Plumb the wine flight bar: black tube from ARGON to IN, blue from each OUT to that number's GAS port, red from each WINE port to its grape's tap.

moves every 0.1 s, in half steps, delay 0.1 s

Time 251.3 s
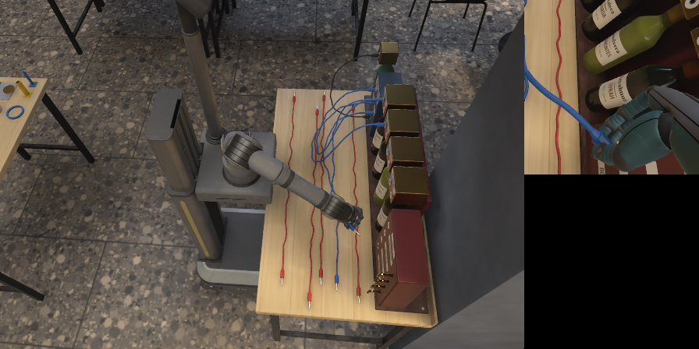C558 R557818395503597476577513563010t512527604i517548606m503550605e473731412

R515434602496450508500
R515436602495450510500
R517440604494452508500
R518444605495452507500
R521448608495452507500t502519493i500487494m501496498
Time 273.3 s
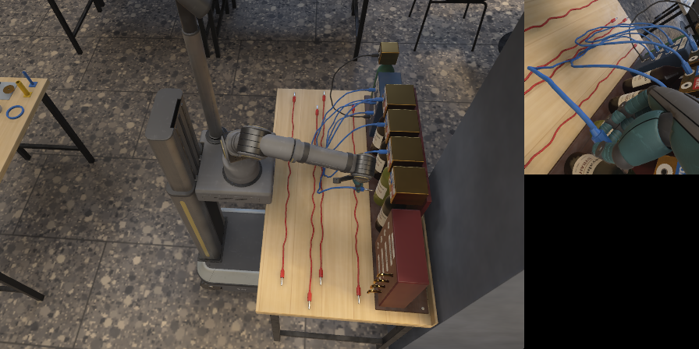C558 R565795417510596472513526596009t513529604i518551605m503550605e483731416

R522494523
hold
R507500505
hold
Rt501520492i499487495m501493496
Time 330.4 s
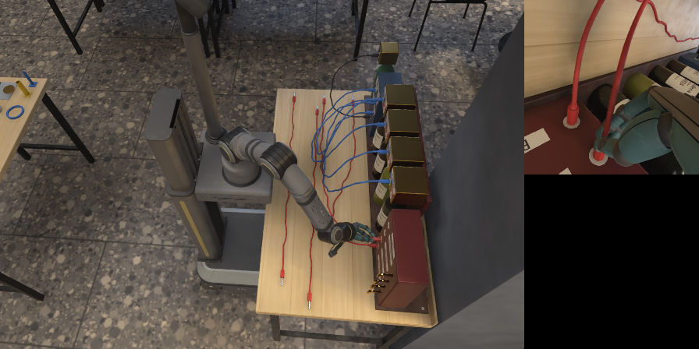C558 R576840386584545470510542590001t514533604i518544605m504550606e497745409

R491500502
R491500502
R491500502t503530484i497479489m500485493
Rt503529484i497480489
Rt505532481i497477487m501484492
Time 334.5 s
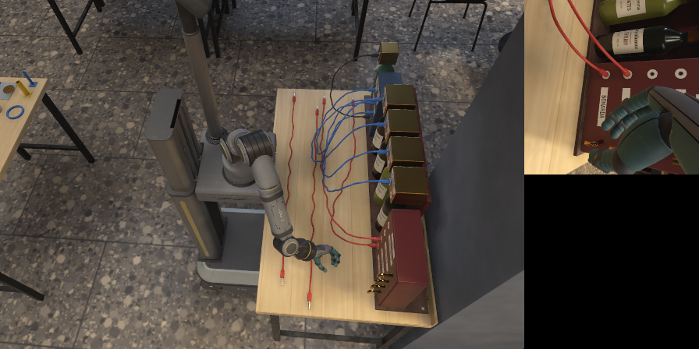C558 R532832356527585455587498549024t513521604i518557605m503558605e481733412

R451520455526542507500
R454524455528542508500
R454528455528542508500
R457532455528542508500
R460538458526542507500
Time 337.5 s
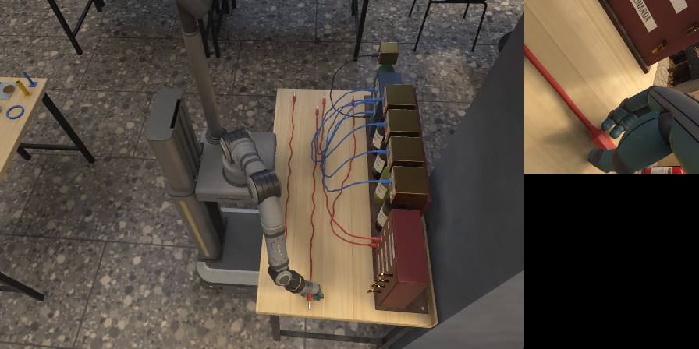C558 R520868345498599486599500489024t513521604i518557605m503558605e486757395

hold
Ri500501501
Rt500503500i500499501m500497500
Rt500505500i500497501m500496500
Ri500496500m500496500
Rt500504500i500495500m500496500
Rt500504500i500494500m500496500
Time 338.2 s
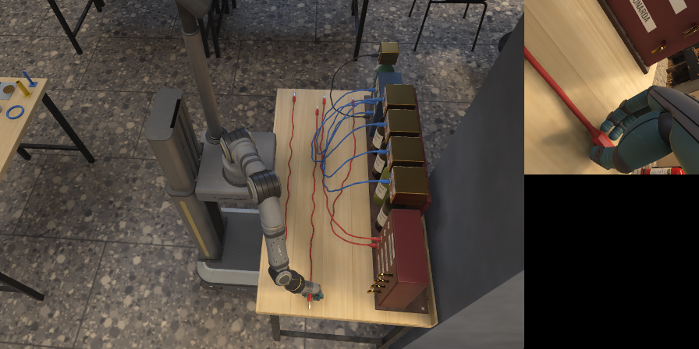C558 R521868345499599486599500489016t513526604i518554606m503554605e486757395

Rt500504500m500496500
R496506501t500501500i500493499
Rt500499500i500491499m500501500
Rt500501500i500494499m500499500
Rt501511497i500494498m500497499
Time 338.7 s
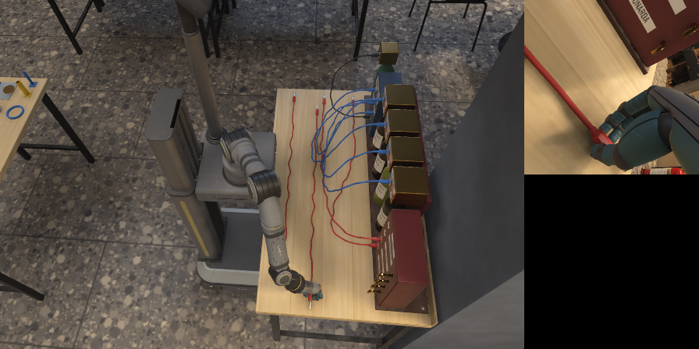C558 R521868345499599486599499489013t513526605i518551607m503552605e486757395

Rt502519494i499489496m501494498
Rt502522491i499486494m501493497
Rt502520492i499485494
Rt502520492i499484494m500492497
hold
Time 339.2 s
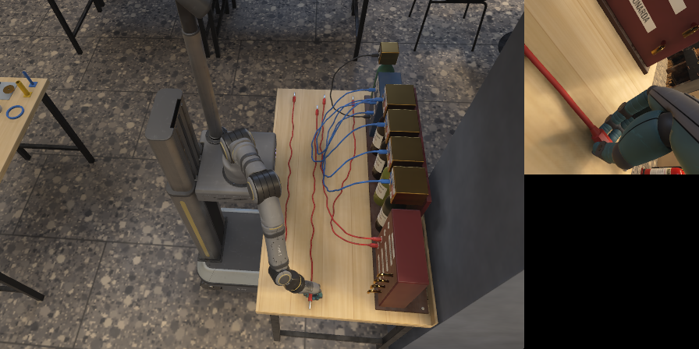C558 R521868345499599486599500489009t513529604i517551606m504551605e486757395

Ri500484494
hold
hold
hold
R498502501
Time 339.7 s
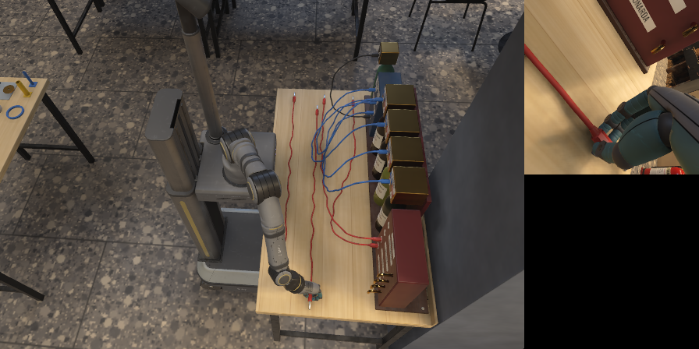C558 R521868345499599486599500489009t513529604i518551606m503551605e486757395

R500494503
R500478503500496503500
R501462504498490504500
R504444507497482505500
R507436512495474507500
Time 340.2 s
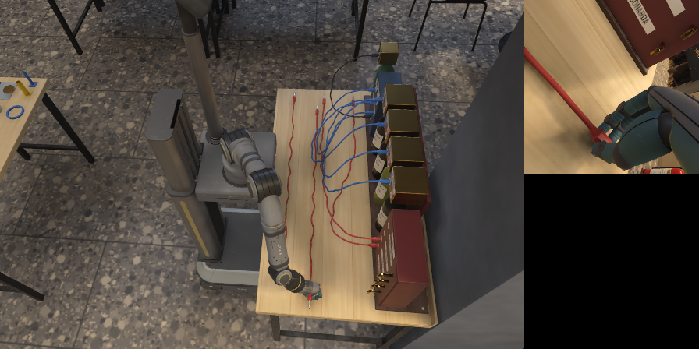C558 R520864345497599485600501493009t513529604i519550606m503551605e487754397

R514430517494466508500
R517430523492460509500
R522432529493456511500
R524436535492454512500
R529440538492454512500
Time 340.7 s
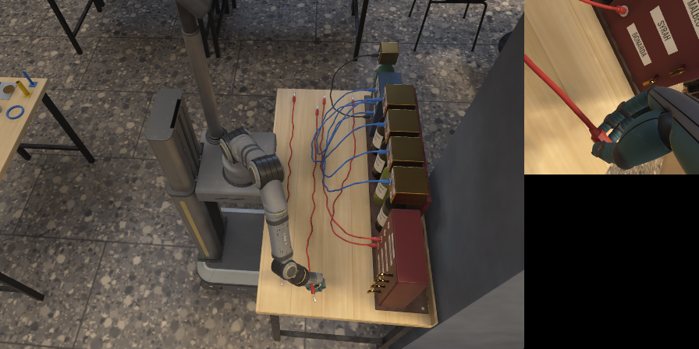C558 R524850350496598479598508520009t513529604i519550606m503551605e489745404

R532444541492454512500
R535448544492454512500e510466536
R537450547492454512500
R538454549492454512500
R540456550492454512500
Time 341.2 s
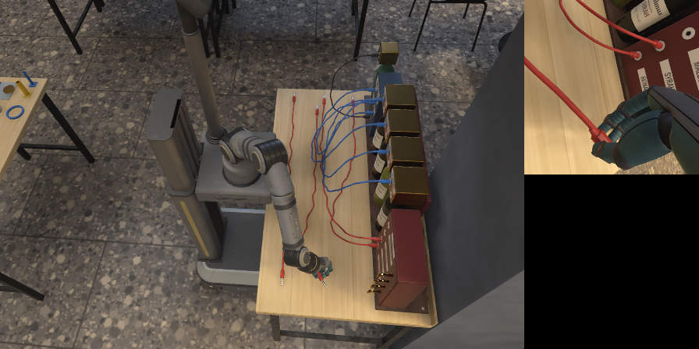C558 R530839359496596471586518548009t513529604i519550606m503551605e492738412

R541460552492454512500
R541460552492454512500
R544464552492454512500
R545464554492454512500
R547468552492454512500
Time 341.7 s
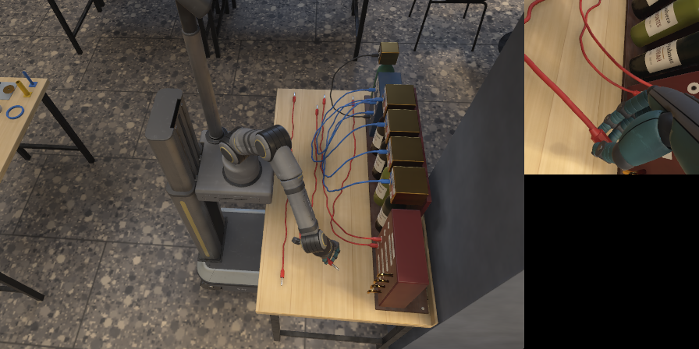C558 R538832368498594465567527569009t513529604i519550606m503550605e495734420

R548470551492452512500
R551472551492454512500
R551474551492454512500
R554476551492454512500
R556480547493456511500
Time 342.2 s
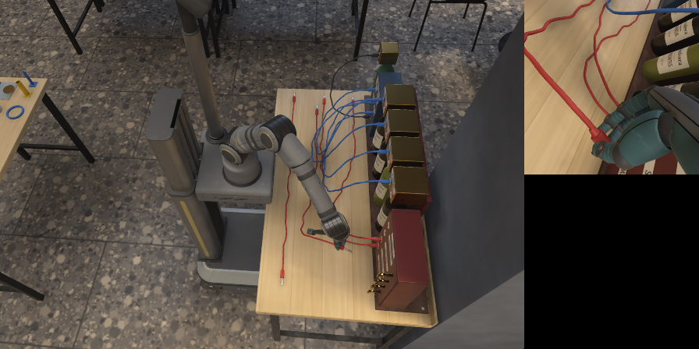C558 R548826378503592460539536585009t513529604i519550606m503550605e498733426

R560486543492458509500
R562490539494464508500e539520527
R558496532495472507500e542524528
R552498524497480505500e542526528
R540500516e532522520
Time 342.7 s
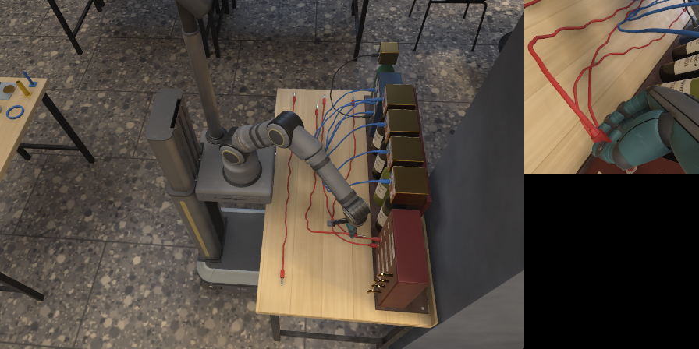C558 R560824387508590457513542590009t513529604i519550606m503550605e506736431

R528500508498494501500e523516515
hold
R506500500
hold
hold
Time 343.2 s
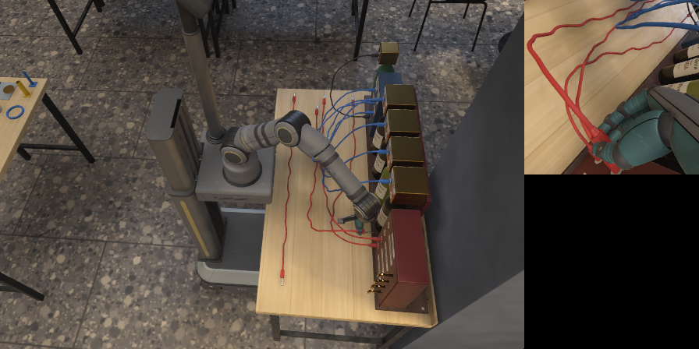C558 R564824388509590457510542590009t513529604i519550606m503550605e509738433

hold
R504500499t503520492m501492496
R512500498
R521500498500498500500
R531498497
R537498497
R540498498
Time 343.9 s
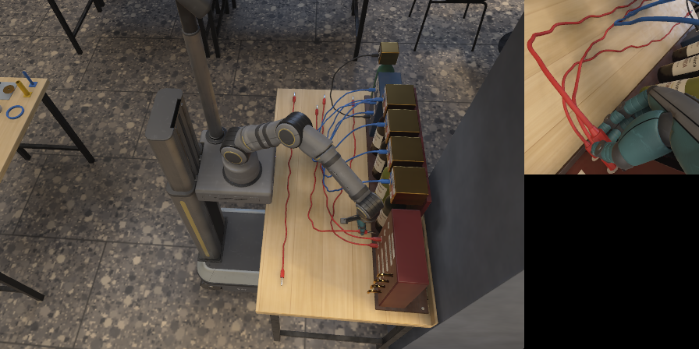C558 R568824387509590457509542590009t514529605i519550606m504550605e511741432

R537500497499498498500
R531500497499498496500
R529500497499496493500
R525500495499496490500
R521500498498494486500
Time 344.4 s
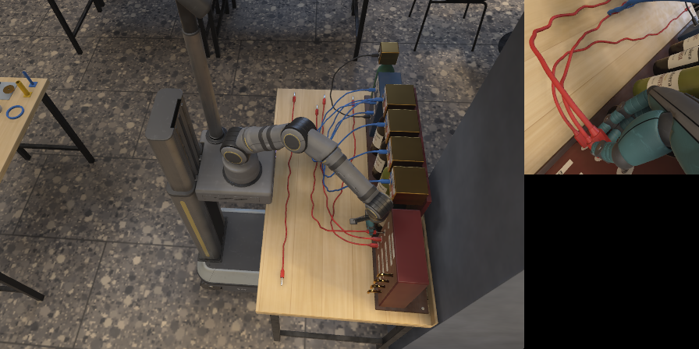C558 R574824387512589457509542590009t514529605i519550606m504550605e513745431

R519500497498494486500
R514498498498494486500
R513498497
R510498497499498493500
R506500498
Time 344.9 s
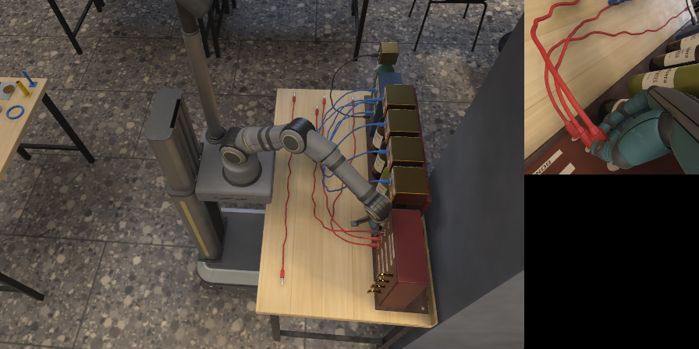C558 R577824387520588457509542590009t515529605i519550606m504550605e513744430

hold
hold
R502500499t500516494i498488495m499495498
R500500500t500505499i499496499m500498500
Rt500499500i500501500m500501500
R500500500t500499500i500501500m501501500
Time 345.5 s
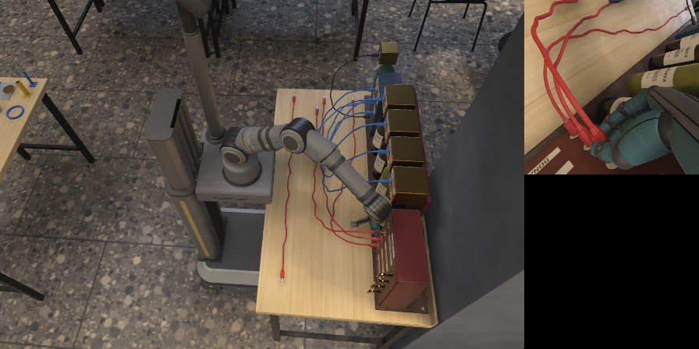C558 R578824386522587457509542590012t515527605i519552606m504551605e512744430

R499500498500498497500t500499500i500502500m500502500
R496500498499496493500t500498500i500502500m500502500
R492500499498492486500t500495500i500507500m500505500
R490500501496490477500t499495500i500505500
R487502500497486469500t498497500i499503500m499503500
R486502499496482461500i499500499
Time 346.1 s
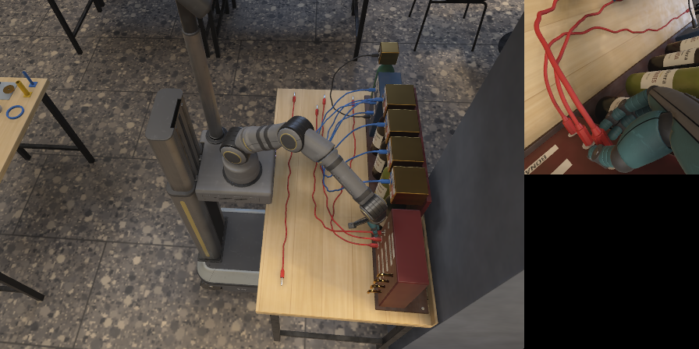C558 R577824387533584457509542590023t514522605i519558606m504557605e509740430

R483504499496480459500i499499499
R483504499495480457500
R483504499495480457500
R484504500495480457500
R483506499495480457500
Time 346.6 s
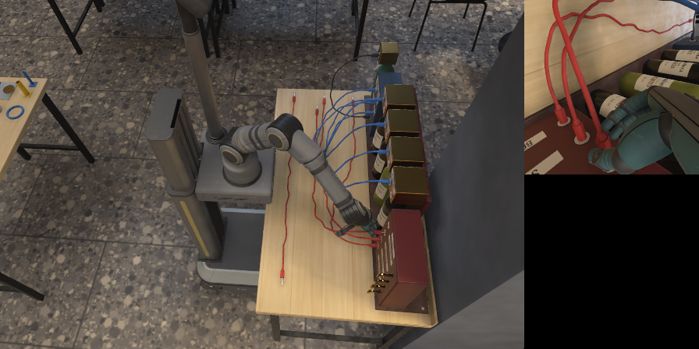C558 R574825386562569461510542590023t513521605i518557605m503557605e500734425

R486504499495480457500
R486504499496482461500
R489504499496484467500
R492504499497488474500e480508470
R494502500497490481500
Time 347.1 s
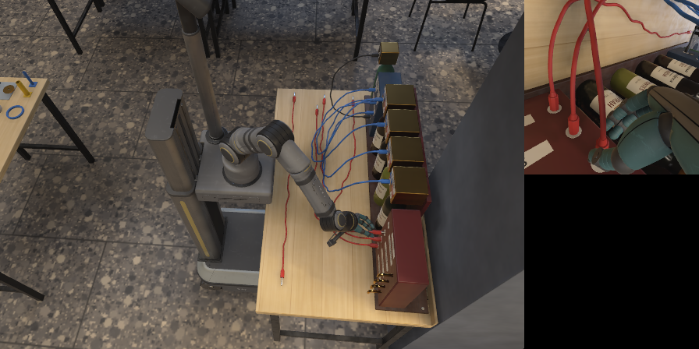C558 R572825387581549468510542590023t513521605i518557605m503557605e494734419

hold
hold
hold
Rt500505500i500498500m500497500
Rt500507500i500495500m500495500
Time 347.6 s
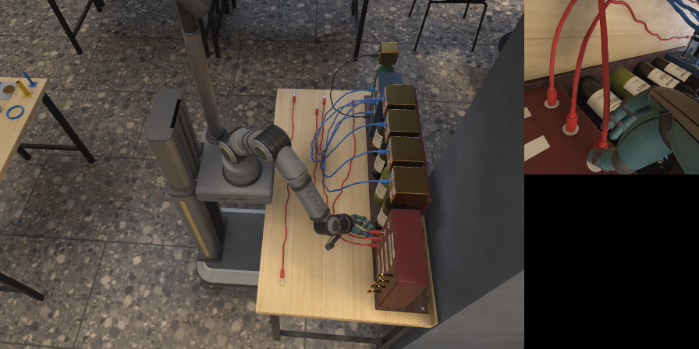C558 R572825387584545470509543590023t513522605i518557605m503557605e493735417

Rm500495500
Rt500506500i500495500m500495500
Rt500506500i500495500m500495500
Rt500506500i500495500m500494500
Rt500506500i500495500m500494500
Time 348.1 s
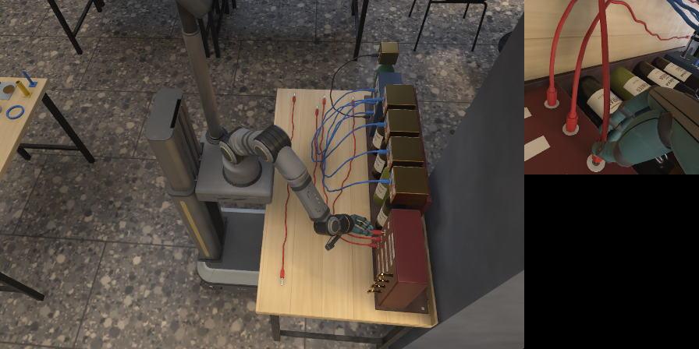C558 R572825387584545470509543590006t513531605i518549605m503549606e493735417

Rt500501499i500495500m500500499
Ri500494500
Rt501519493i499490496m500492497
Rt503533485i498482490m501487495
Rt503533484i498482490
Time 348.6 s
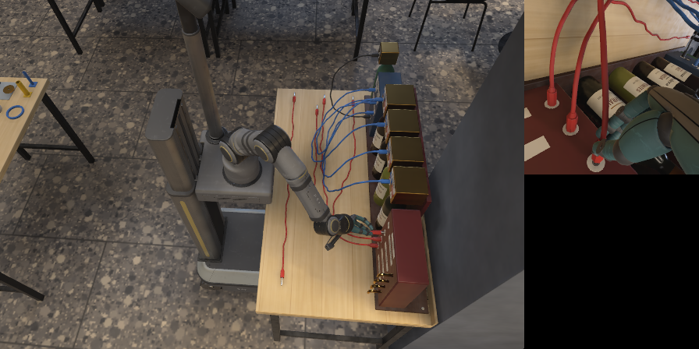C558 R572825387584545470509543590003t513532605i518546606m503548606e493735417

hold
R504502499
R509502498
R516502497
R524500498t504533482i498479489m500484492
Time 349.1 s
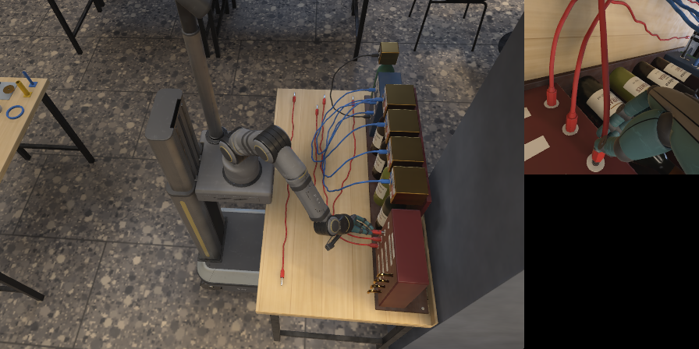C558 R572825386584545470509542590002t513534605i518546606m505550607e493735417

R531500497t505536478i498477487m500483491
R537502495t505539475i497475485m498481490
R540502495
R537502497m503482491
R537502497
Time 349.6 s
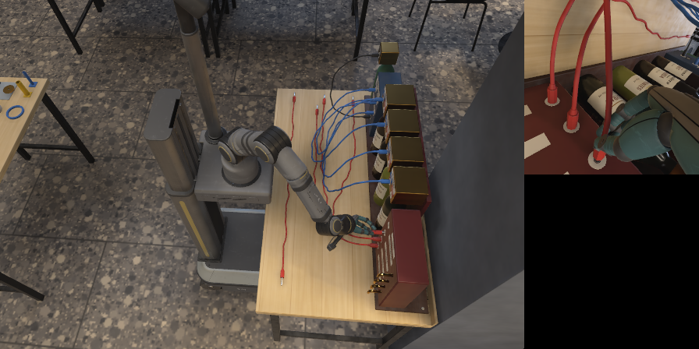C558 R574825386584546470509542590001t515535605i519546605m503550607e495736417

R534504497
R514504501
R504502502
R497502503
R491502502
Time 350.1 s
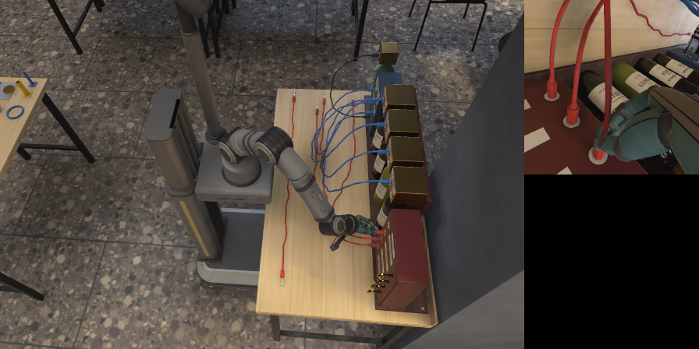C558 R576825386584545470509543590001t515535605i519546605m505550608e495736417

R491504502
R493504504500500500500
hold
hold
hold
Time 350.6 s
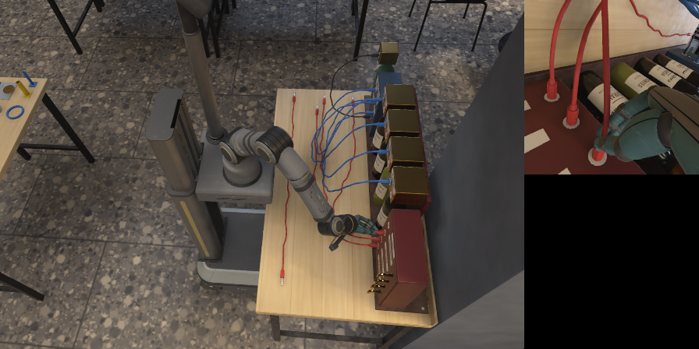C558 R575825386584545470510543590001t514535605i519546605m506550608e494736417

Rt505538476i497476486
R496502501t503528485i498483491m498487493
Rt500505496i499499497m498499496
Rt500488500i500510500m499508499
Rt501486500i501511500m500508499
Rt501486500i501511501m500508500
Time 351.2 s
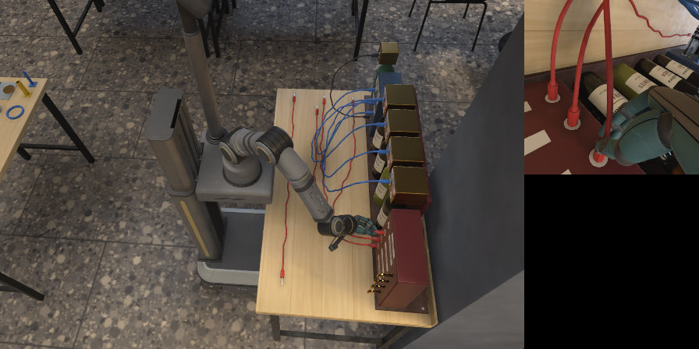C558 R574825386584545470509543590016t513527604i517554605m504556606e494736417

Rt500493500i500504500m500502499
Rt500498500
R500498500t500501500
R497494500
R493486501
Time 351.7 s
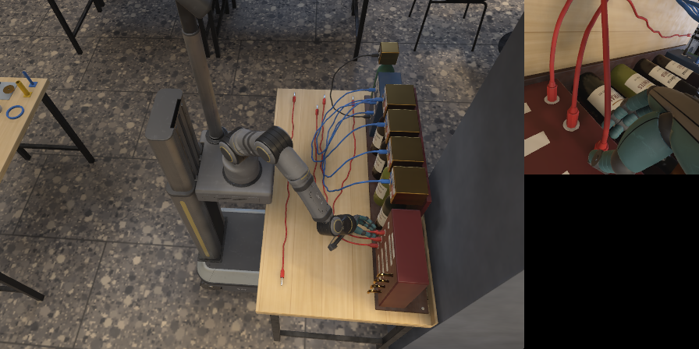C558 R574825386584545470510543590025t513521604i518558605m504558605e494736417

R483474501503502503500
R474464501504506507500
R462456498504510515500
R451456494505516522500
R443462488508522528500
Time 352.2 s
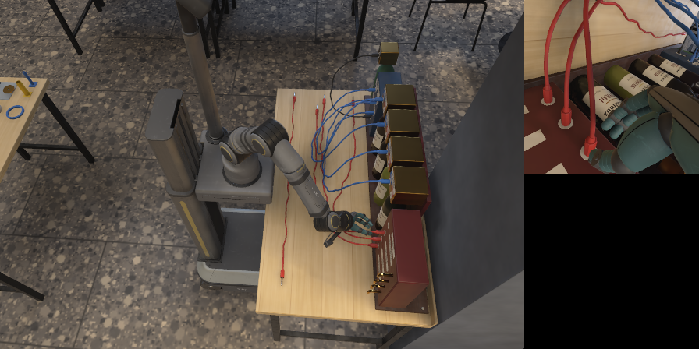C558 R568818386579551467511541590025t513521604i518558605m504558605e490730422

R437470485510526533500
R435480482512528537500
R432486481512528539500
R431492480512528537500
R429496478512530537500
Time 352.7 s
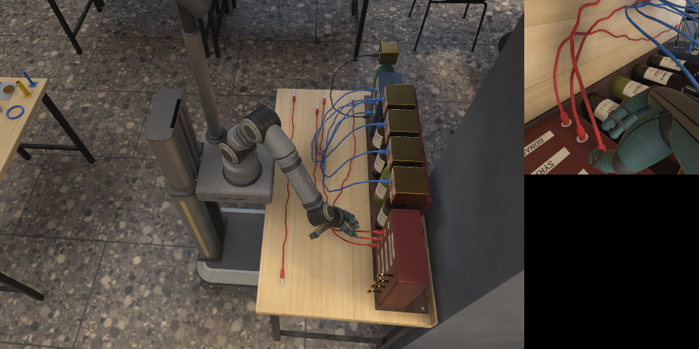C558 R553815382555572458519538591025t513521604i518558605m504558605e486725429

R428500477514534532500
R428502477516536528500
R425506477515538521500
R425508477517540514500
R428510477516542507500
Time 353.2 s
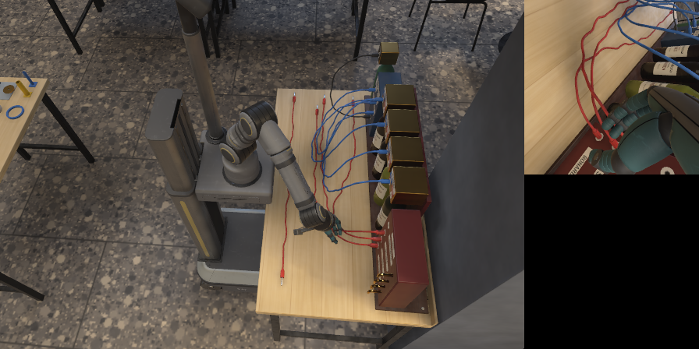C558 R539816378533583456534533588025t513521604i518558605m504558605e484723430

R431512477517546501500
R431514477517546499500
R431516477517546496500
R432518479517546496500
R434520477517546496500
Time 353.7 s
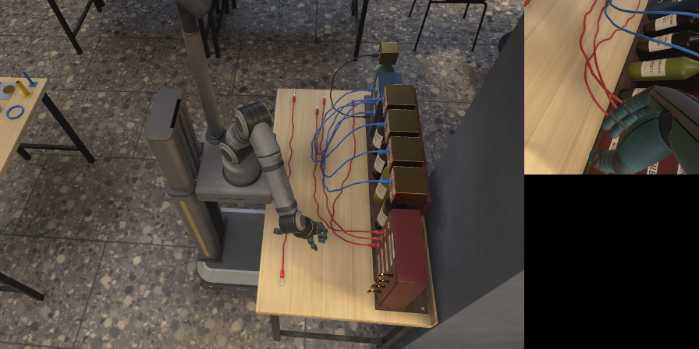C558 R523819373519589458563522575025t513521604i518558605m504558605e480723429

R434522477517546496500
R435524476517546496500
R437528478516546497500
R437532478516546497500
R438534479515546496500
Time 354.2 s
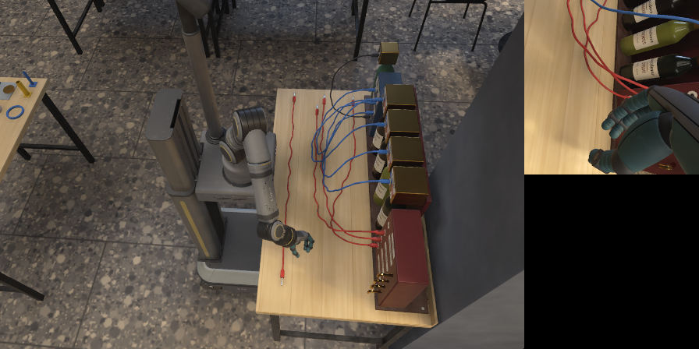C558 R510825368509593464584512553025t513521604i518558605m504558605e478724426

R439536478516546494500
R442540481516546494500
R446544480517546496500e492518462
R449550480516546497500
R453554482516546497500
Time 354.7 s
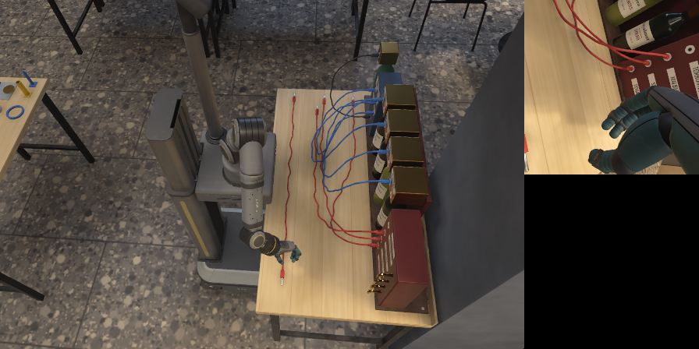C558 R499832365503596473596505527025t513521604i518558605m504558605e477727419

R460562484515546496500
R466568487515546496500
R473570489515542496500
R478568490513536497500
R486556493510528497500
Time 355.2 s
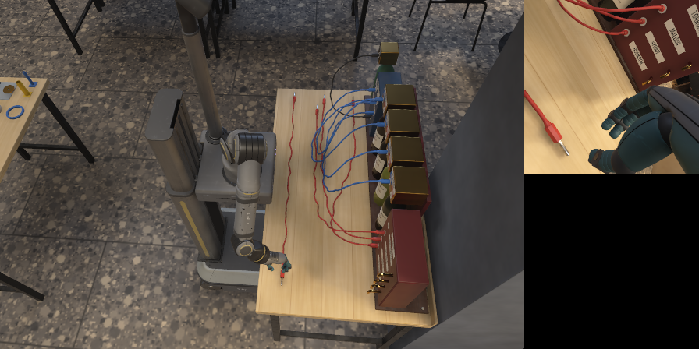C558 R492846362499599483600500498025t513521604i518558605m504558605e478734409

R492542496506520498500
R496524498
hold
hold
hold
